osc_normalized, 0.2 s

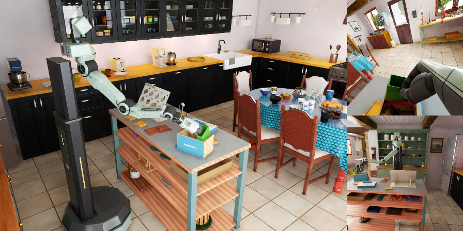R 530 -701 197, 73 14 -67, 6 -99 -14, 0, tips 19 48 148, 22 64 150, 8 52 78, -14 50 70. Base. Camera -694 -1856 1007, 60 70 -39, 76 -65 -1

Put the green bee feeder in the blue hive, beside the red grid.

[0.006, 0.009, 0.065, -0.024, 0.090, -0.001, 1.00, 0.000, 0.000, 0.000, 0.000, 0.000, 0.000, 0.000, 0.007, -0.006, 0.000, 0.005, -0.009, 0.000, 0.000, 0.000]
